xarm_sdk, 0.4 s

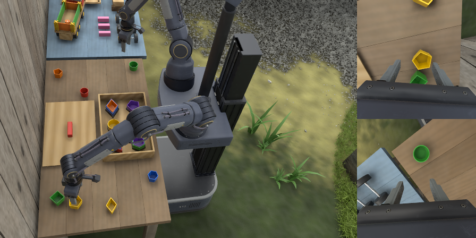R 300 -438 131, 0 0 -100, 48 88 0, 59. L 581 387 79, -1 0 -100, 30 95 -1, 71. Base. Camera 482 1043 1439, -23 -58 -79, -97 19 14
right.set_servo_cartesian([299.8, -437.5, 131.0, -179.9, -0.1, 151.3])
right.set_gripper_position(458)
left.set_servo_cartesian([581.3, 386.5, 79.5, -179.7, -0.2, 162.6])
left.set_gripper_position(550)
base.move(0.0, 0.0, 0.0)

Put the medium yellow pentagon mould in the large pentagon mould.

right.set_servo_cartesian([299.7, -437.4, 131.1, -179.9, -0.1, 151.3])
left.set_servo_cartesian([592.4, 399.2, 72.2, -179.9, 0.1, 162.2])
base.move(0.0, -0.2, 0.0)
